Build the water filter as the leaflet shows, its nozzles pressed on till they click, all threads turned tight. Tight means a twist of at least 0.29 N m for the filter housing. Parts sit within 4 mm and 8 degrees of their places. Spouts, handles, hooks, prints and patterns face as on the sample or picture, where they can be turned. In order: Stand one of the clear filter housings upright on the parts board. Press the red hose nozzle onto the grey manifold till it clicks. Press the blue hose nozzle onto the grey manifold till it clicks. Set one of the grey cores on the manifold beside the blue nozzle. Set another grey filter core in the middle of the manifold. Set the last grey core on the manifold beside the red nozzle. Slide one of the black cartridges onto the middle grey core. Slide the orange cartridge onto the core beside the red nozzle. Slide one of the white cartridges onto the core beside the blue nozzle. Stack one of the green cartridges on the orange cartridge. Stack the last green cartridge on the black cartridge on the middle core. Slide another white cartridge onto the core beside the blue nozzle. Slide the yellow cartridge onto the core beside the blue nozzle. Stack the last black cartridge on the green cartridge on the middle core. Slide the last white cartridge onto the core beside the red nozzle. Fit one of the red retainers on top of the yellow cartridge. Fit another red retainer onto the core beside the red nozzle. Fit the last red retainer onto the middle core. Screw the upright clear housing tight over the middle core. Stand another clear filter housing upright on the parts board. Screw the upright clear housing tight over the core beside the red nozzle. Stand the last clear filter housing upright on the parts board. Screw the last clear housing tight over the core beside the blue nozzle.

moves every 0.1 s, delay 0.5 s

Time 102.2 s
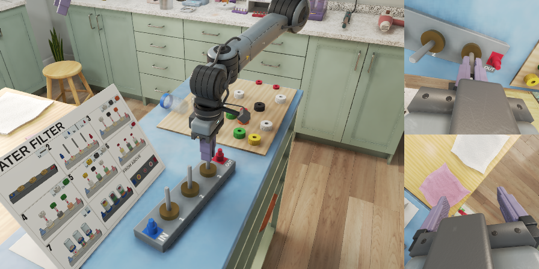C535 R378574534456588480457500590094e473565582 L500640421500600500541500591010e556565488

hold
hold
hold
hold
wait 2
L500490501
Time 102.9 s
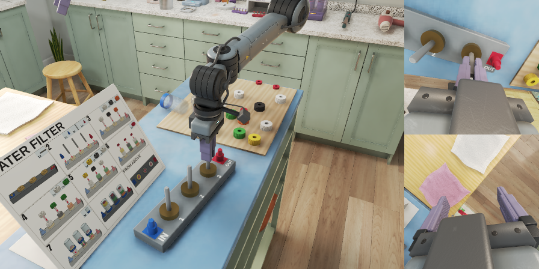C535 R378574534456588480457500590094e474565582 L500640421500600501541499591016e556565488

L501479503
L502469509
L502465518
L503476533500500500500
L504492543
L504506548500500500500
